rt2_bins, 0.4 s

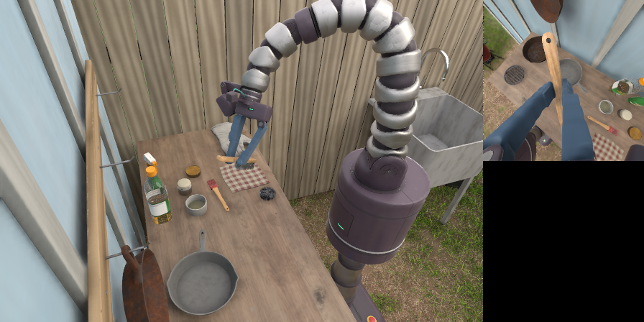R 524 -80 1333, 43 41 -80, 70 -72 1, 20. Camera 718 632 1967, -23 -72 -65, -95 30 0

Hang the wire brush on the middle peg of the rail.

0 171 135 152 140 114 70 255
